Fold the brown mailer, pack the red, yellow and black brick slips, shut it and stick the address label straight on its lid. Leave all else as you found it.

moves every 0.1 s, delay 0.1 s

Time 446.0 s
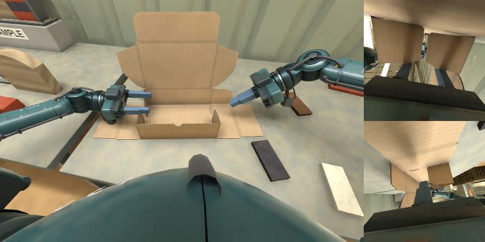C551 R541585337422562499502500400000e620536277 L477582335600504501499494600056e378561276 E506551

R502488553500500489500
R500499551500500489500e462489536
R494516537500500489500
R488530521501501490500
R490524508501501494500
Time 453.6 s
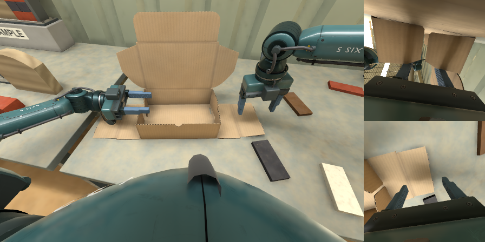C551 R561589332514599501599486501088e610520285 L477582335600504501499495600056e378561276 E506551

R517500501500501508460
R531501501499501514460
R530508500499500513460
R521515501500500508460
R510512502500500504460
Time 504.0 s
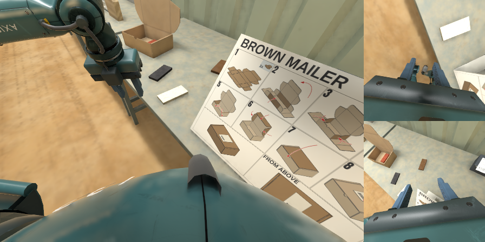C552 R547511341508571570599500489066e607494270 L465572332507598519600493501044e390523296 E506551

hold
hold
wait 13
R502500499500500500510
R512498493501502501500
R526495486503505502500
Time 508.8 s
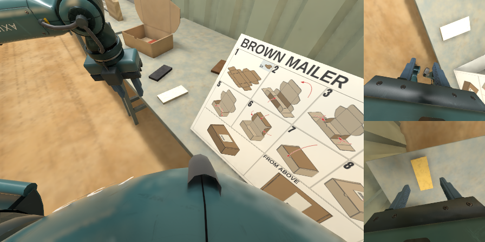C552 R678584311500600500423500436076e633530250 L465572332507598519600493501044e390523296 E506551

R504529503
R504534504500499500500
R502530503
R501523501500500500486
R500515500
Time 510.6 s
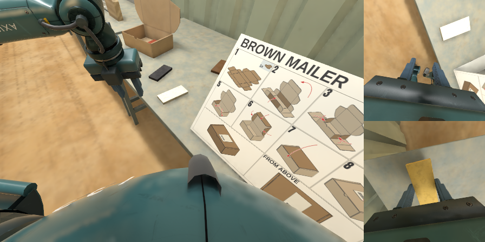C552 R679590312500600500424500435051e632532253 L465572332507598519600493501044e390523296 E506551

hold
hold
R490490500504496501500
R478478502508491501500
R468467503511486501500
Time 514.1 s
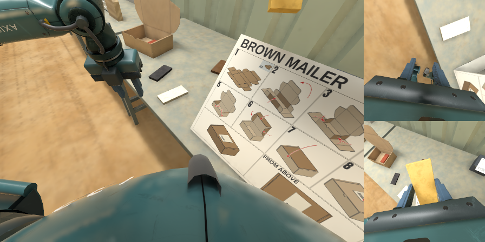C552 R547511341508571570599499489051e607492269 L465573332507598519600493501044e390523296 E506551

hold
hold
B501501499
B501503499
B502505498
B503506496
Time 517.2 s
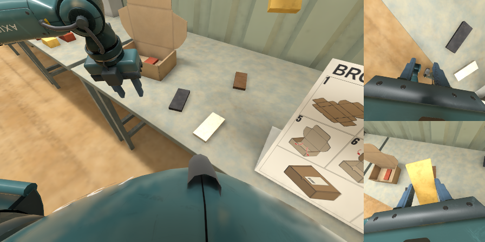C552 R547511341508571570599500489051e607492269 L465573332507598519600493501044e390523296 E506551

B521539479
B522539479
B522539479
B522539478
B521539478
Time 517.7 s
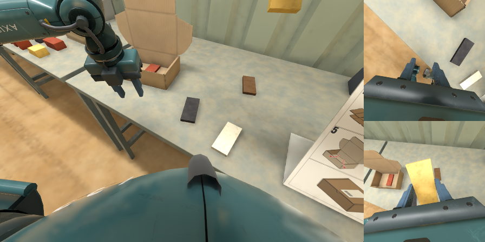C552 R547511341508571570599500489051e607492269 L465573332507598519600493501044e390523296 E506551

B521539479
B522539479
B522539479
R500500500 B521538479
B521538479
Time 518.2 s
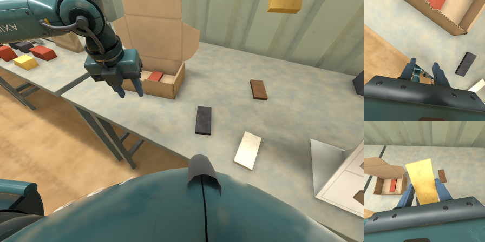C552 R547511341508571570599500489051e607492269 L465573332507598519600493501044e390523296 E506551

B521538479
B520537480
B520536480
B520536480
B519535481
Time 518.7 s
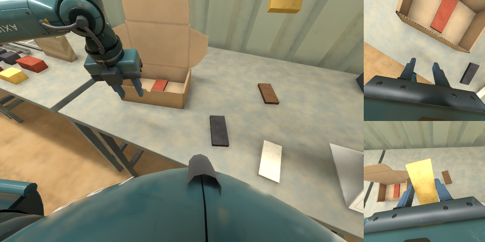C552 R547511341508571570599500489051e607492269 L465573332507598519600493501044e390523296 E506551

B518534482
B518533482
B517531483
B517530483
B516529484
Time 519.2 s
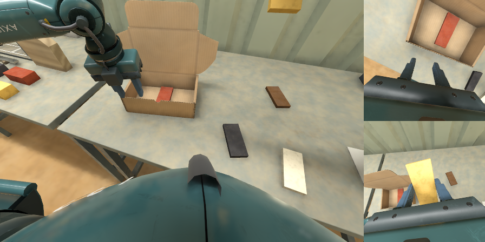C552 R547511341508571570599500489051e607492269 L465573332507598519600493501044e390523296 E506551

B515528485
B515527485
B514526486
B513524487
B512522488
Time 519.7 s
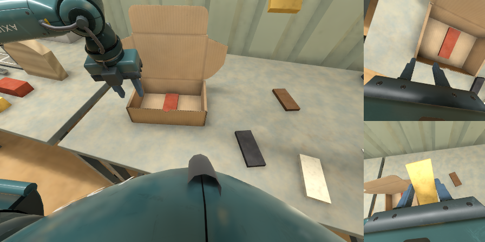C552 R547511341508571570599500489051e607492269 L465573332507598519600493501044e390523296 E506551

B511521489
B510519490
B509517490
B509516491
B508515492
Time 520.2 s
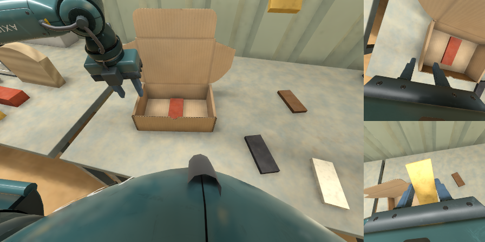C552 R547511341508571570599500489051e607492269 L465573332507598519600493501044e390523296 E506551

B507513493
B505510494
B504508496
B504507497
B503505497
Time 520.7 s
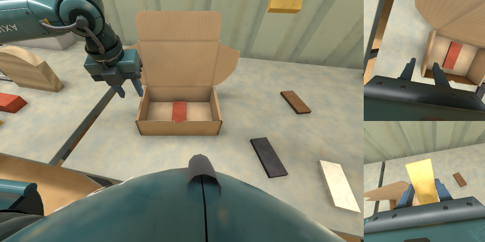C552 R547511341508571570599500489051e607492269 L465573332507598519600493501044e390523296 E506551

B502503498
hold
hold
hold
R492511499497500501500 L487494499500498496506
R483524499493500502500 L473486499499495490500
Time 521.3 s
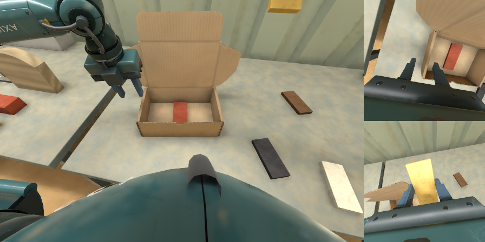C552 R547511341508571570599500489051e606492270 L464572332507598519600492501044e388524294 E506551

R473535495489499502500 L461480499498490479500
R468542490486498502500 L456476498496485470500
R466545486485498502500 L461477497495486472500
R466546485484497503500e481506521 L471482498495490479500
R468546486483497502500 L485490500497495489500
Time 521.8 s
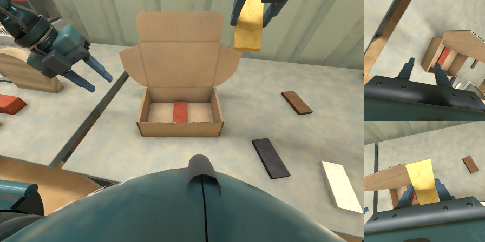C552 R531533336503586551600502491051e598495281 L444561331544588518585453523050e370533266 E506551

R468545488483497501500 L495497500499499496500
R467544492483497501500
R466545496483497500500
R467544501484496500500
R468544506485497500500
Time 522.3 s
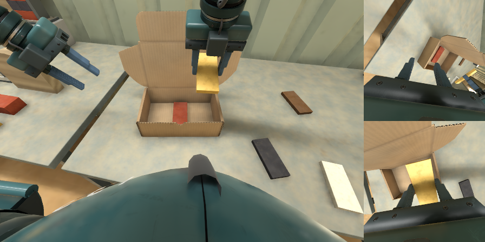C552 R512559331500598519600500497051e581505296 L442559331550585518581447526050e370534264 E506551

R470543510487497500500
R473544511489498500500e464526517
R484548508494499500500
R496551503
R501544500 L501500500
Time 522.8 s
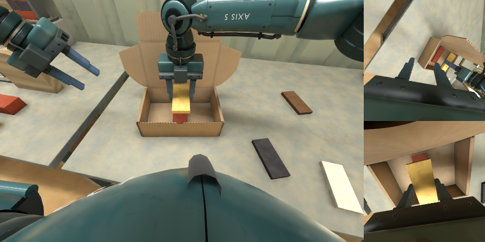C552 R499585336500600500600500500051e567521305 L442559331549585518581448526050e370534264 E506551

R501532500
R500519500
R500511500
R500505500
R500503500500500500515
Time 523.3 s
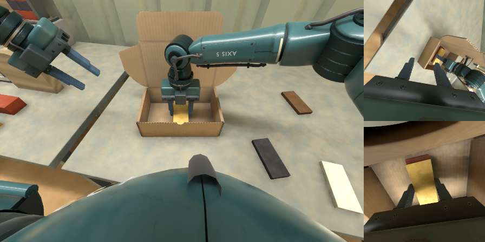C552 R499599336500600500600500501051e567527306 L442559331549585518581448526050e370534264 E506551

hold
hold
hold
hold
hold
hold
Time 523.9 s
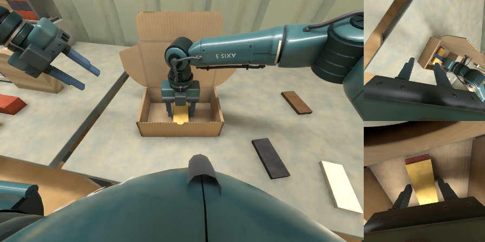C552 R499599336500600500600500501066e567527306 L442559331549585518581448526050e370534264 E506551

hold
L500499501
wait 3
R500485500
R501469500500500500510
R503456498
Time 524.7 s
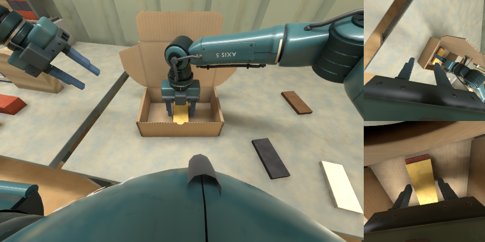C552 R499594336500600500600500501066e567523305 L442559331549585518581448526050e370534264 E506551

R509451494
R525461484500500499500
R542476474501500499500e544479483
R550488468501499499500e553485478
R551496466501498499500e553493475
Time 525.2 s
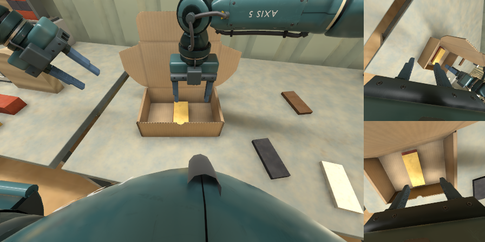C552 R513575327501600502600499501076e586512298 L442559331550585518581447526050e370534264 E506551

R550503466500498500500e553500472
R551506466499498500500
R552509467499497499500
R552512468498496499500
R552513469498495500500e546516454
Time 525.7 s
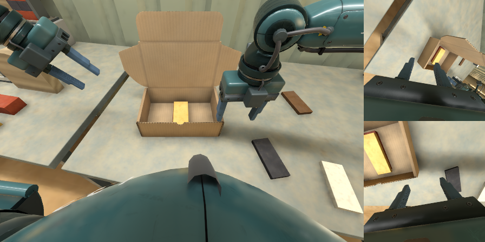C552 R541577309501600503600499506076e614516279 L442559331550585518581447526050e370534264 E506551

R551513471498495500500e541517450
R543511477498496500500e530517456
R532509484498497500500
R518505491
R506502497
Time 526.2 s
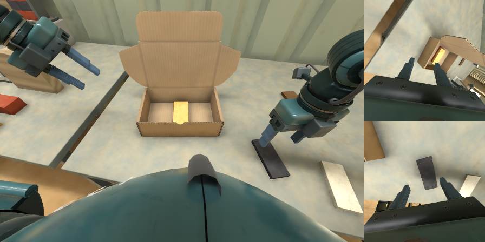C552 R564582297500600500599500513076e629524258 L442559331550585518581447526050e370534264 E506551

hold
hold
R501509500500499500500
R501520500
R501530500500499500500
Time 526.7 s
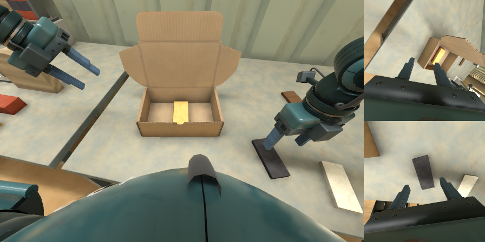C552 R565585296500600500599500514076e629526258 L442559331549585518581448526050e370534264 E506551

R501534499500499500500
R501530499
R501523500500500500486
R500516500e498502504
R500510500500500500470
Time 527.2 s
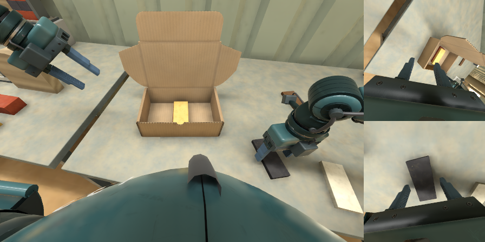C552 R565601296500600499599500515068e629530260 L442559331549585518581448526050e370534264 E506551

hold
hold
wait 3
R500499500
R500494500
R500487500
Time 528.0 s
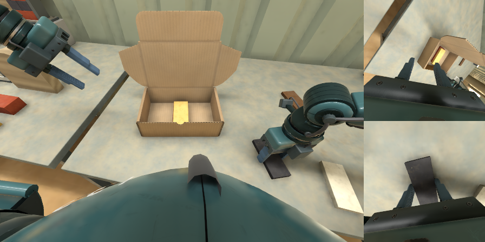C552 R565602296500600499599500515051e629530260 L442559331549585518581448526050e370534264 E506551

R499474500
R499465500
R500476500
R500492500
hold
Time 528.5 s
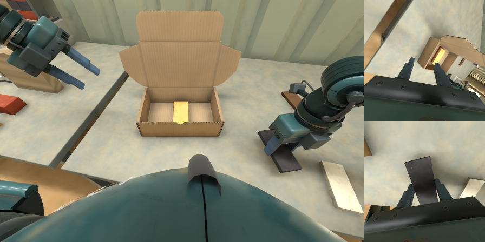C552 R565590296500600500599500515051e629527258 L442559331549585518581447526050e370534264 E506551

R500500500
R499499501
R491494510501500500500
R481488521501501500500
R470483531501502500500e476481538
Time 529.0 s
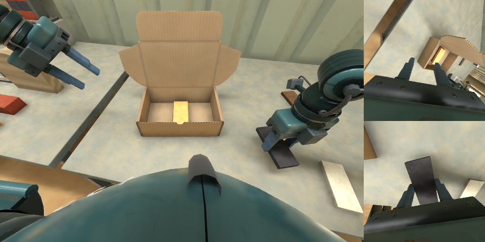C552 R561587301500600500599500514051e626524264 L442559331549585518581448526050e370534264 E506551

R461479536501502501500
R455479537501503501500
R452482535501503501500
R449486531501504501500
R446490527501504501500e451489534
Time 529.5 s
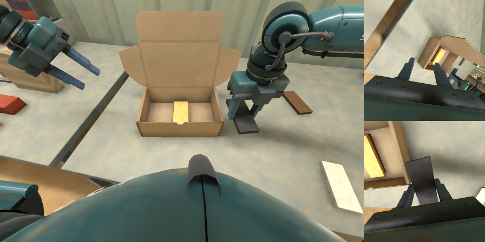C552 R536577320499600501600500508051e604516288 L442559331549585518581448526050e370534264 E506551

R444494524500504500500e447491531
R443498523500504500500e445497527
R444500524500504500500e443502523
R447504524500503500500e444506519
R462520518500502500500e458513514
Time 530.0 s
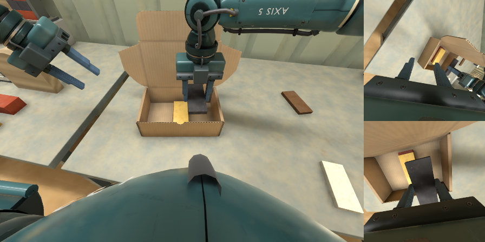C552 R505577333500600500600500501051e573515302 L442559331549585518581448526050e370534264 E506551

R480537511
R493540505
R499535502
R501523500
R501512500
